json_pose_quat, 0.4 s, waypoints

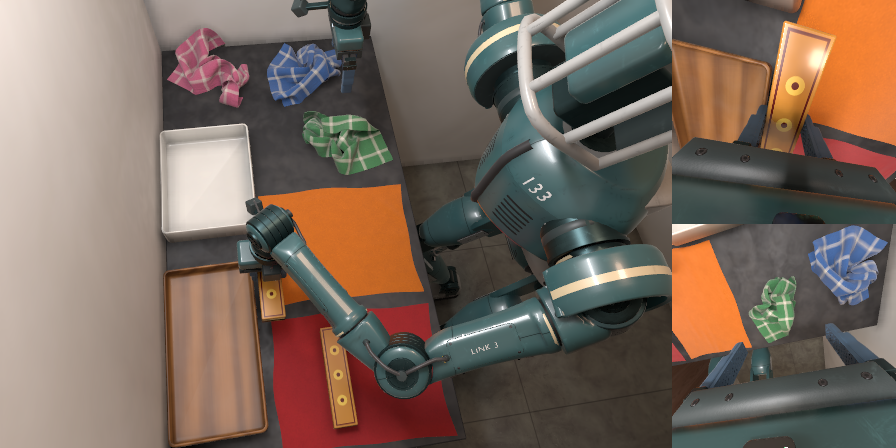R 339 -340 246, 0 0 -100, 0 -100 0, 110. L 532 26 87, 7 0 -100, -100 0 -7, 46. Camera 511 372 1063, -12 -40 -91, -99 15 6
{"right": {"position": [0.339, -0.340, 0.246], "rotation": [0.000, -1.000, 0.000, 0.000], "gripper": 0.110}, "left": {"position": [0.532, 0.026, 0.087], "rotation": [0.025, -0.707, 0.707, -0.022], "gripper": 0.046}}

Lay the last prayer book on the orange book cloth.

{"left": {"position": [0.441, -0.047, 0.066], "rotation": [0.006, -0.709, 0.705, -0.003], "gripper": 0.036}}
